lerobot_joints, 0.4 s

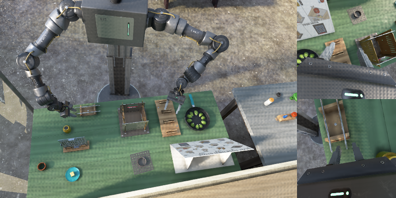R joints 53 42 -98 70 -42 14 -166, 447 -283 36, -10 49 -87, 98 19 0, 35. L joints 77 75 -109 121 -28 -28 -81, 477 392 256, 54 -18 -82, -32 -95 0, 70. Torso joints 944. Base. Camera 1062 110 1460, -48 9 -87, -1 99 11
{"right_j1.pos": 53.2, "right_j2.pos": 41.8, "right_j3.pos": -98.0, "right_j4.pos": 70.4, "right_j5.pos": -42.3, "right_j6.pos": 14.4, "right_j7.pos": -165.7, "right_grip.pos": 32, "left_j1.pos": 77.2, "left_j2.pos": 75.2, "left_j3.pos": -108.7, "left_j4.pos": 121.2, "left_j5.pos": -27.6, "left_j6.pos": -28.5, "left_j7.pos": -81.4, "left_grip.pos": 64, "t1.pos": 944.1, "forward.pos": 0.0, "left.pos": 0.0, "turn_left.pos": 0.0}

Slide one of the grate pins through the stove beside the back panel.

{"right_j1.pos": 52.8, "right_j2.pos": 41.2, "right_j3.pos": -98.2, "right_j4.pos": 69.3, "right_j5.pos": -41.9, "right_j6.pos": 14.6, "right_j7.pos": -166.1, "right_grip.pos": 0, "left_j1.pos": 77.1, "left_j2.pos": 75.2, "left_j3.pos": -108.7, "left_j4.pos": 121.1, "left_j5.pos": -27.6, "left_j6.pos": -28.4, "left_j7.pos": -81.5, "left_grip.pos": 64, "t1.pos": 944.1, "forward.pos": 0.2, "left.pos": 0.0, "turn_left.pos": 0.0}
